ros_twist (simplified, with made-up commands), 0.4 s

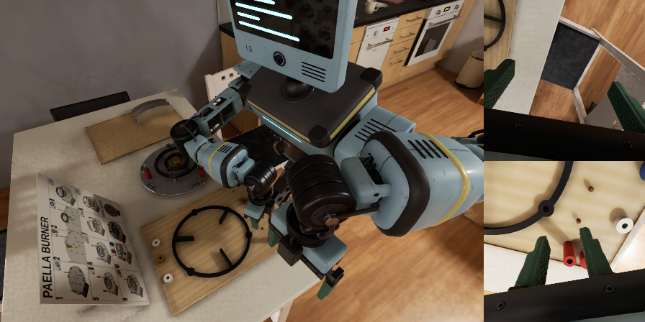R 341 96 90, -1 -1 -100, -91 -41 1, 36. L 465 336 354, 0 0 -100, 0 100 0, 110. Base. Camera 666 440 815, -44 -57 -70, -79 62 -1

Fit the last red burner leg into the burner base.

right_twist: {linear: {x: -0.038, y: 0.107, z: -0.005}, angular: {x: 0.01, y: 0.00, z: 0.18}}
right_gripper: {position: 0.036}
left_twist: {linear: {x: 0.000, y: 0.000, z: 0.000}, angular: {x: 0.00, y: 0.00, z: 0.00}}
left_gripper: {position: 0.110}
cmd_vel: {linear: {x: 0.000, y: 0.000}, angular: {z: 0.000}}
